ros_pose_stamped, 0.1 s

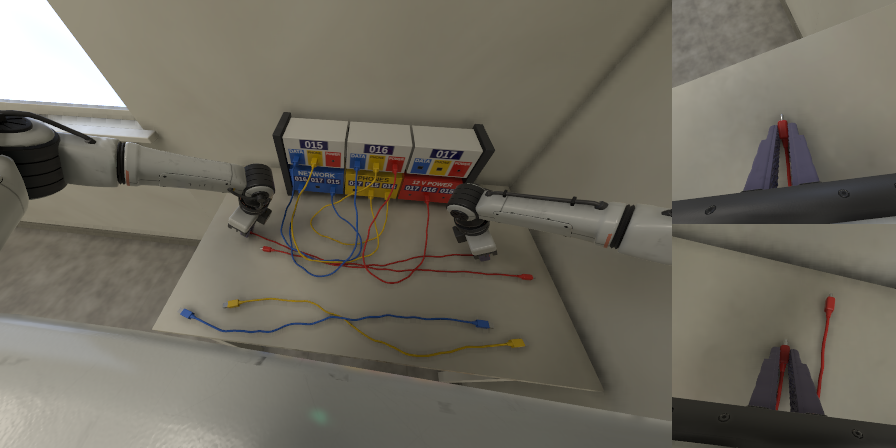R 502 -355 17, 7 -56 -83, -99 -12 0, 13. L 481 329 21, 9 43 -90, 98 -21 0, 13. Base. Camera 143 11 577, 58 8 -81, 14 -99 0
right_pose: {position: {x: 0.5021, y: -0.3550, z: 0.0174}, orientation: {x: 0.714, y: -0.634, z: 0.221, w: 0.196}}
right_gripper: {position: 0.0129}
left_pose: {position: {x: 0.4808, y: 0.3293, z: 0.0211}, orientation: {x: -0.757, y: -0.613, z: -0.175, w: 0.142}}
left_gripper: {position: 0.0129}
base: {forward: 0.0000, left: 0.0000, turn_left: 0.000}

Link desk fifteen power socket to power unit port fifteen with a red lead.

right_pose: {position: {x: 0.5000, y: -0.3523, z: 0.0314}, orientation: {x: 0.747, y: -0.596, z: 0.230, w: 0.185}}
right_gripper: {position: 0.0078}
left_pose: {position: {x: 0.4782, y: 0.3230, z: 0.0501}, orientation: {x: -0.786, y: -0.576, z: -0.181, w: 0.134}}
left_gripper: {position: 0.0078}
base: {forward: 0.0001, left: 0.0000, turn_left: 0.000}
